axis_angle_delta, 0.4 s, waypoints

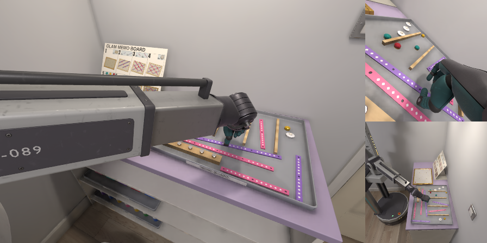R 673 -260 32, 0 0 -100, 98 19 0, 8, tips 18 28 104, 18 66 105, 6 36 87, -9 32 78, -18 32 70. Base. Camera 182 -360 458, 69 42 -58, 51 -86 -1

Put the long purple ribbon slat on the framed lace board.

position: -0.4 0.4 -3.3; rotation: -0.05 -0.23 -0.97 0.6; thumb: 0.0 0.0 0.0; index: 0.0 0.0 0.0; middle: 0.0 0.0 0.0; ring: 0.0 0.0 0.0; little: 0.1 0.0 0.0
